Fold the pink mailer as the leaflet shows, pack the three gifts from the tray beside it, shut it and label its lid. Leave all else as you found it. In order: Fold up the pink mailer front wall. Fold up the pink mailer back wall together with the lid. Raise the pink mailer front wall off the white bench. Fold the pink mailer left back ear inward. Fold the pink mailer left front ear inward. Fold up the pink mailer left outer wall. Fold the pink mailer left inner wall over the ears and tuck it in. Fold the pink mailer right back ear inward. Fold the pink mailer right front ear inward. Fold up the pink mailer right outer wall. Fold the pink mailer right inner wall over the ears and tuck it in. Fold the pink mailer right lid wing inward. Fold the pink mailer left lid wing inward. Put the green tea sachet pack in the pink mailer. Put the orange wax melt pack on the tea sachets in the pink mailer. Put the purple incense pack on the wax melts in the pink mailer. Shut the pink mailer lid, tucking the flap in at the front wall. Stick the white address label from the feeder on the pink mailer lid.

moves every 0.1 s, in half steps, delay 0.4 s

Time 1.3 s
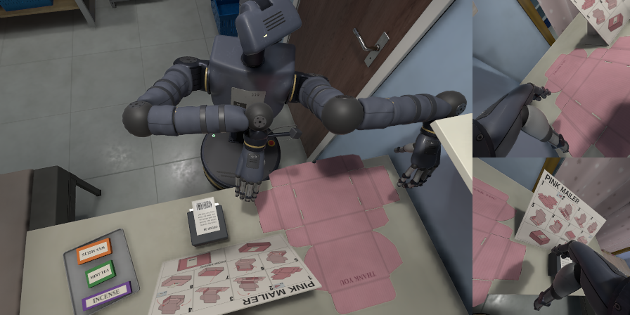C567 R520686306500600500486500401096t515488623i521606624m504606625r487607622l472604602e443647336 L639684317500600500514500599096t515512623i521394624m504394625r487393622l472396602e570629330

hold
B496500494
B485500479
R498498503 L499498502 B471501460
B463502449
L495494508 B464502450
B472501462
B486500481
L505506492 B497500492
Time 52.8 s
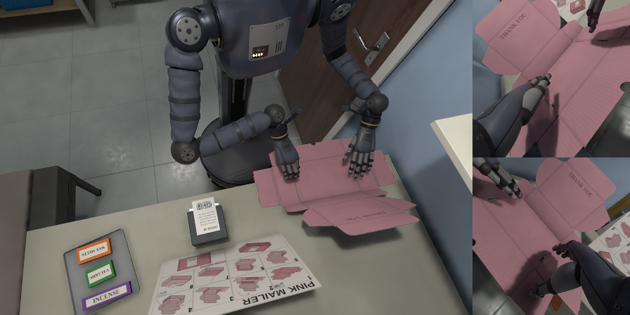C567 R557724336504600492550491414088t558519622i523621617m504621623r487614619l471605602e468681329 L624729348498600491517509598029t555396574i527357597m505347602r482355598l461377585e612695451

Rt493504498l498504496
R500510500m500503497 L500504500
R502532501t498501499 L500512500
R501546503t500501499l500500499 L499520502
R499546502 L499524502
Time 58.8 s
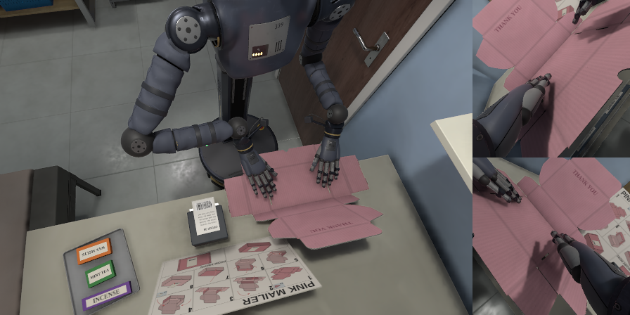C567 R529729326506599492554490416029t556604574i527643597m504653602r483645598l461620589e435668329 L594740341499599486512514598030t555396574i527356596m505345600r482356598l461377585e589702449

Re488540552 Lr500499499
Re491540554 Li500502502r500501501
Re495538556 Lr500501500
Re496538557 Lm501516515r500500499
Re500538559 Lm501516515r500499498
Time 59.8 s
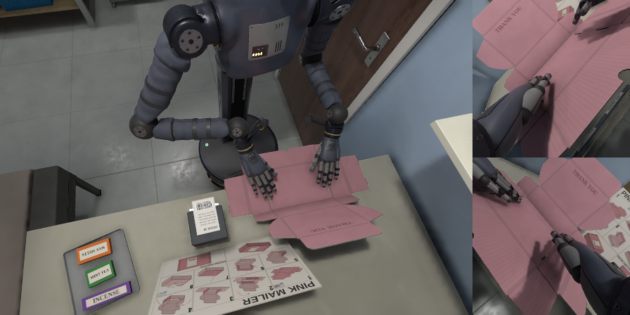C567 R529729326506600492554490417029t556604574i527643597m504653602r483645598l461620589e432688357 L594739341499599486512514598029t555396574i527357597m505346602r482356599l461377585e589702449

hold
Lr500500498
Rt506496502i500498503m500499501 Lr500500501
Rt521476515i498489512m500491508r500497503l500500499 Lm500517516
Rt519447533i496477520m500478516r502486512l502499502
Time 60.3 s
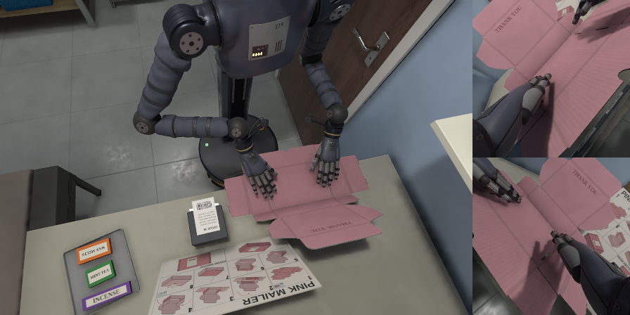C567 R529729326506599492554490417029t556604574i527643597m504653602r483645598l461620589e432689359 L594739341499599486512514598029t555396574i527357597m505346601r482355596l461377585e589702449

Rt491421545i495469521m500465519r503480516l506493507
Rt447412534i497478513m500471512r504472517l509488510
Rt447437516i498485507m500480507r503482510l508490508 Lm501518516
Rt463465501m500488503r502485506l504495504
Rt480481495m500493501r501492503l502497503
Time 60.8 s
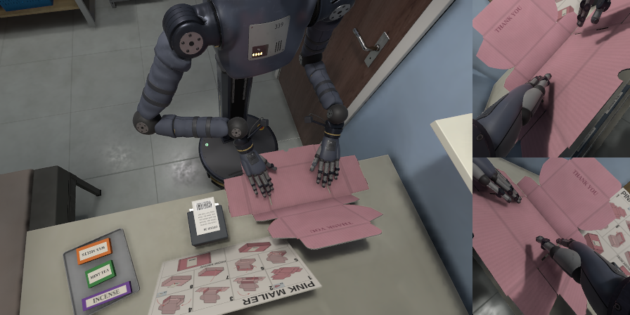C567 R529729326506599492554490417066t567537616i522615620m504623622r485628612l465615594e432689359 L594739341499599486513514598030t555396574i527357597m504346601r483355598l461377585e589702449

Rt489488495l501497502 Lm500518516
Rt493496498r500498501
Rt499502501
Rt502504502l501499501
hold
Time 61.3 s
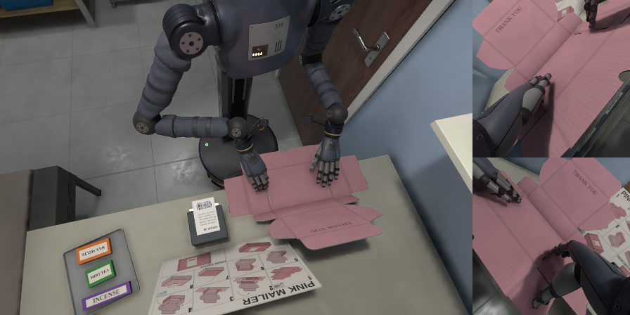C567 R529729326506599492554490416096t515484622i521606624m504606625r488608621l471606601e432689359 L594739341499599486513514598029t555396574i527357597m505347602r483356598l461377585e589702449

Rt502503501
Rt501503501i500498500m500499500r500499500
R505498496500496500500t501506502i500495501m500495500r500495500l500497502 L502506504
R512494493500488500500 L501484506
R519490489502480501500t500506501i500497501m499500500r500496500l500497502 L494472525507500500500
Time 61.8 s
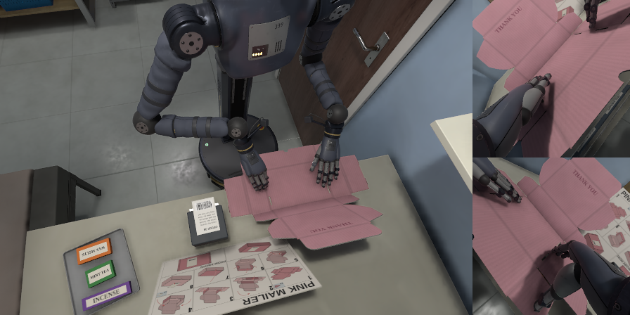C567 R529729326506599492554490417096t515487623i521605624m504606625r488607622l472604602e432689359 L594739341499599486513514598029t555396574i527357597m504347602r483356598l461377585e589702449

R526484486501470503500t500509501i500496501m500501500 L481474555496502502500
R530480486501466503500t499500500i500499500m500499500 L469488582488504504500m500504504
R532478487502464504500i500501500m500497500 L464504596482506505500m500492494
R532478487503464502500t500496499 L462516599478506505500m500486488
R531480485502464501500 L462520599478506505500m500487488
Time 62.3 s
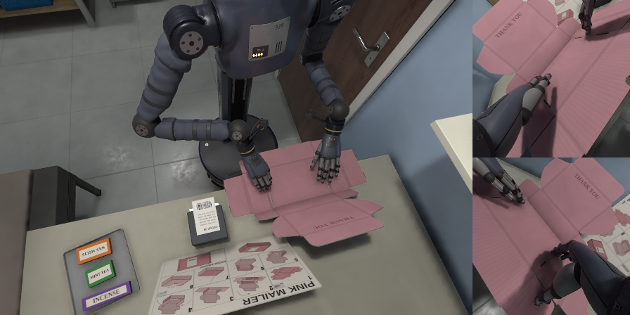C567 R533726324505600493568491428088t515498625i521599626m504603625r488601622l472600604e433687354 L592734348498599484514516598021t555396574i527357597m504363617r483356598l461377585e588701455

R532482483501464503500 L461520598478506505500
R531480482501464503500 L461520598478506505500m500497496
R531480485503464502500 L465536587481506504500
R531480485503466502500 L473560568483504504500
R534480484501466503500 L485568531491502503500
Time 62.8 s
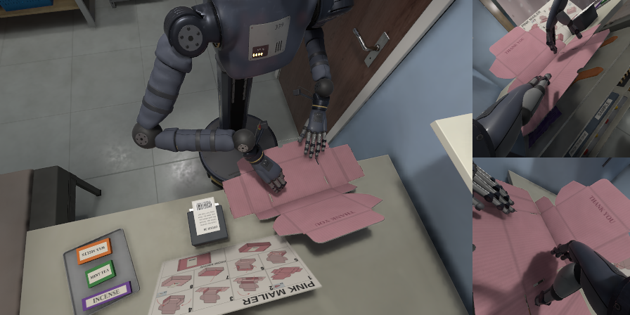C567 R542721320504600496589495454092t515493624i521600626m504601625r488601622l472600605e437681340 L581738374493593464518536591029t555396574i527357597m504347603r483356598l461377585e591680486

R532480483501464503500 L497562491496502502500
R530480483501464503500 L502540463
R529482485502466501500 L505516451
R528488487503466502500 L506502454
R524496489502464504500 L505498463
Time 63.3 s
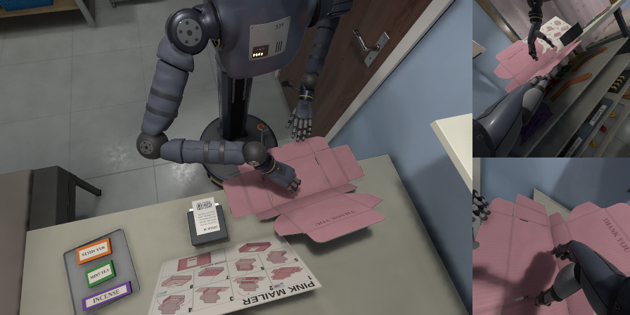C567 R550715316502600499599498486092t515493624i521600626m504601625r488601622l472600605e445674329 L576752383489589455519546587029t555396574i527357597m504346602r483355597l461377585e609673486

R521520490501472503500 L504500479
R520552491500484500500 L501500491
R512566496
R504558498500498500500 Lr499500500
R500538500 L500500500
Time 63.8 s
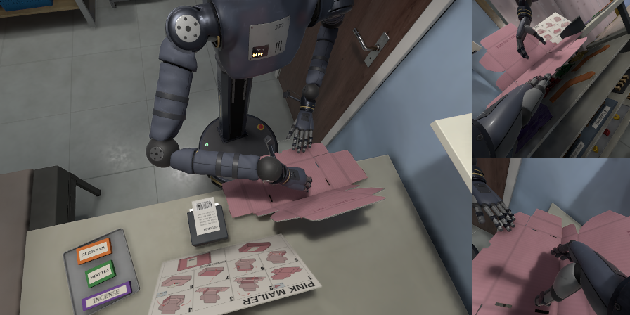C567 R557716312500600500599500515093t515493624i521600626m504601625r488601622l472600605e455670322 L577753374489589455520546587029t555396574i527357597m504346602r483355597l461377585e608679480

R499522502
R499520502 Lm500502502
R498524499 Lr500502503
R498528499 Lm500503504
R497532501m501500501 Lm500503504r500504505
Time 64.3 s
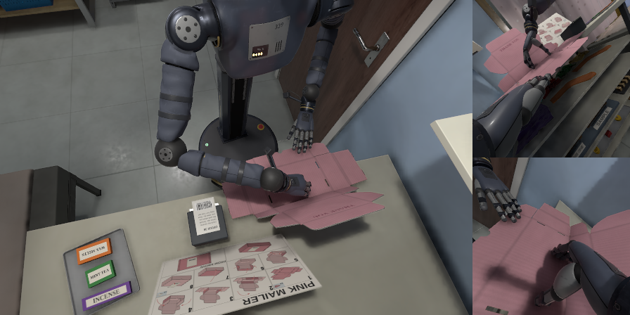C567 R558726312501600500599499517093t515493624i521600626m503601625r488601622l472600605e458674324 L577752374489588454519547586030t555396574i527357597m504345600r482353595l461377585e608679480

R499530502 Lr499504505l499501501
R496532502t500502501 Lm500505506l499502502
R494534501m501502502 L501504498507500500500m500506507r500505506
Rt500504501 L501496498m500506508r500505506
Rt500505501 L502486497m500506507r500505506
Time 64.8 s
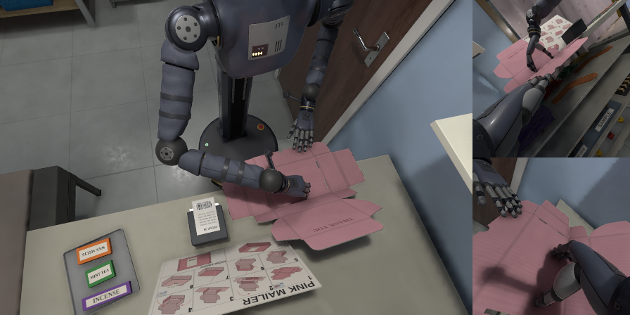C567 R559729312502600500599498516094t515491624i521600626m504599624r488601622l472600605e459675325 L577752374489587453519549585031t555396574i527357597m504344598r482352594l460376584e609679480

Ri501500499m501504502 L502476497m500505505r500505506
Rt500506501 L503468492m500504504r500505505l500499500
Rt499507502m501505503 L504464486m500503503
Ri500501500 L506464480m500499499r500499498
Rt499508502m500505502 L506466475m500497497r500496496l500500499
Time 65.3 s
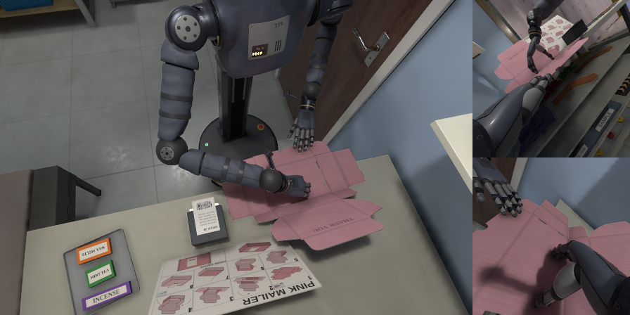C567 R559729312503600499599497516094t515490624i521600625m504598624r488601622l472600605e459675325 L577747374490588454520547586028t555396574i527357597m504349604r482357600l460378586e606678483

Rm500506502 L508470472504500500500m500497496r500496496l500499498e462516499
Rm500506501 L509472468508500498500l501500500e451524495
Rt499508501 L508474465511500498500m500499499e448530485
Rm500506501 L511478464514500497500e454536475
Rm500506501 L513482461516500498500e462540463
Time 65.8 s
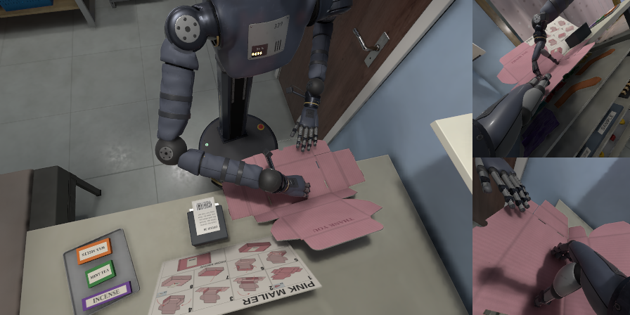C567 R559729312503600499599497516093t515492624i521601625m504599626r488601622l472600605e458675325 L578738369490590457520544587029t555396574i527357597m504348603r482355598l460377584e599680484

Rm500506501 L513490458517500496500
Rt499508502 L513496461514500497500
Rm500506501 L511502469511500498500
Rt499509502 L506502480
L502502489503500499500
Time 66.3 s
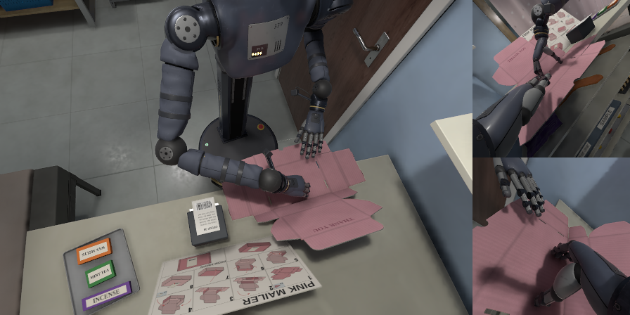C567 R559729312503600499599497516093t515492624i521601625m504600625r488601622l472600605e458675325 L580733360493595469521532592029t555396574i527357597m504347602r482355597l461377585e588689476

Rt498509502
Rm500507501
hold
hold
hold
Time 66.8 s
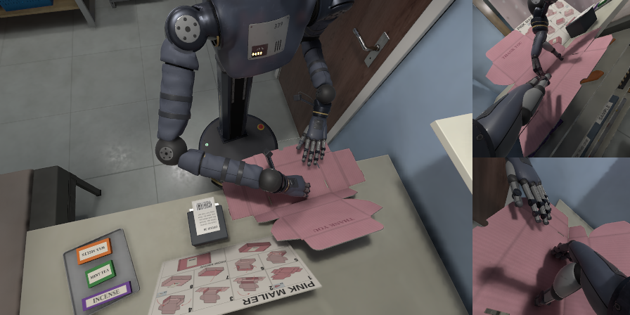C567 R559729312503600499599498516093t515493624i521601625m504600625r488601622l472600605e459675325 L581733357494596473521528594029t555396574i527357597m504347602r482355597l461377585e587693471

Rt499508501
hold
L503504495
Rm499506500 L505506492
hold
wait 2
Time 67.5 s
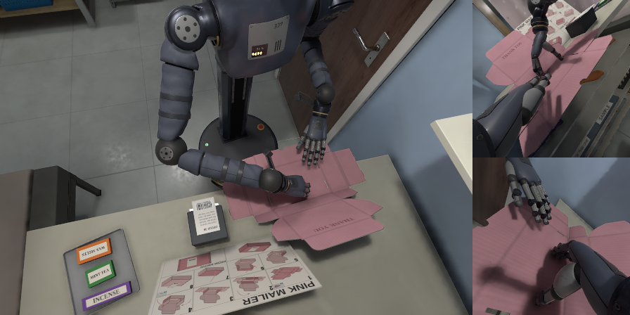C567 R559729312502600499599498516092t515493624i521601625m504601625r488601622l472600605e459675325 L581733357494596472521528594029t555396574i527357597m504347602r482355597l461377585e587693471

L500500507496500502500
Rm500505501 L497502519489500502500
L492508535483500504500
L491514544481500507500
L499510547485500505500
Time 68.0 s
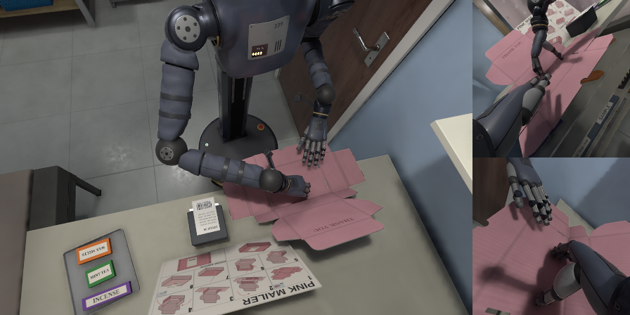C567 R559729312502600499599498516093t515493624i521601625m504601625r488601622l472600605e459675325 L581733357493596471521530593029t555396574i527357597m504347602r482355597l461377585e587693472

L511498543491498503500
L525468531502500501500
L541438514513500499500e499478521
L552434481519496503500
Rm500505502 L557446449522494510500
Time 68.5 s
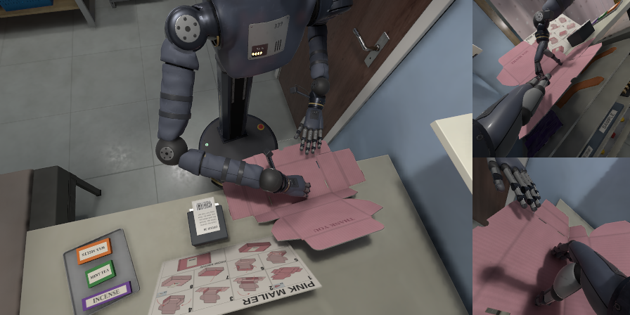C567 R559729312502600499599498516093t515493624i521601625m504601625r488601622l472600605e459675325 L580734369490590458519543588029t555396574i527357597m504347602r482355597l461377585e596680485

L559458426522492514500
L559466419522492517500
Rm500504501 L559468416521492516500
Rt500508502 L559468416521492516500
L557470418522492514500e560524381
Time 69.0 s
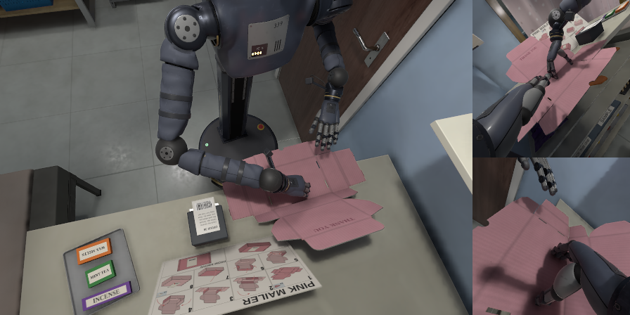C567 R559729312502600499599498516092t515494624i521601625m504601625r488601622l472600605e459675325 L594718361485595474513528595029t555396574i527357597m504347602r482355597l461377585e601685477

L557468418520490513500
L557468415519490515500
L555470419519492515500
L545476434516494513500
Rt500507501m500504501 L532484454509496508500
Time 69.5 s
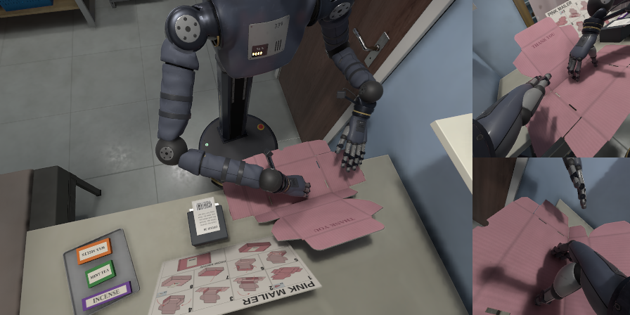C567 R559729312502600499599498516092t515494625i521601625m504601625r488601622l472600605e459675325 L607710343474596489503512599029t555396574i527357597m504347602r482355597l461377585e618694446

L516494475505498503500
hold
L503502495
Rm500503501
L503504495
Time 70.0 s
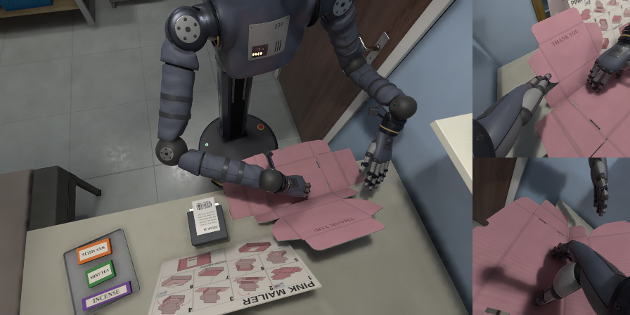C567 R559729312502600499599498516092t515493624i521601625m504601625r488601622l472600605e459675325 L616704329465594500498500600029t555396574i527357597m504347602r482355597l461377585e626690426

hold
L503506495
hold
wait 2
Lt504502501i500502502
Lt519519511i498509510m500506506r501502502
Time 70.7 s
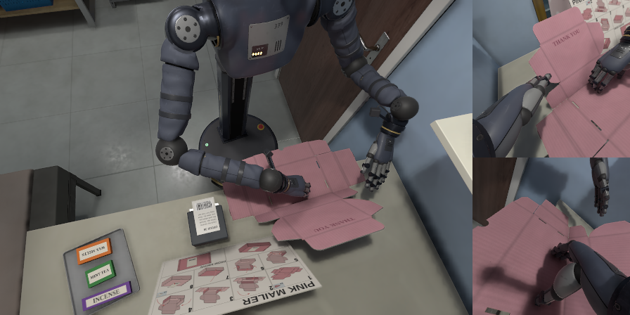C567 R559729312502600499599498516093t515493624i521601625m504601625r488601622l472600605e459675325 L617704329466594499498500600029t555396574i527357597m504347602r482355597l461377585e626690426

Lt521547530i496521519m500521516r502511510l501503504
Lt499574543i495529522m500532518r503517514l504506507
Lt457588539i496527517m500530514r504531519l508512512
Lt443570520m500522508r503525514l509512511
L503504495t461538504m500515503r502517508
Lt484518497i500502501r501507503l503504503
Lt491507498l502503502
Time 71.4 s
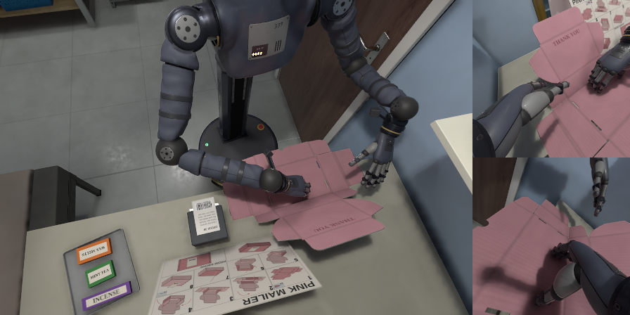C567 R559729312502600499599498516093t515493624i521601625m504601625r488601622l472600605e459675325 L617704329466594499498500600063t570456613i522382619m504374620r485370610l463382591e626690426

Rm500502501 Lr500501500l501503502
Ll501503502
Lt510493502i501495498m500498500l500501501
Lt541468499i502488494m500488498r499495498l500499500
Lt558438484i504473484m500475494r498488496l497495496
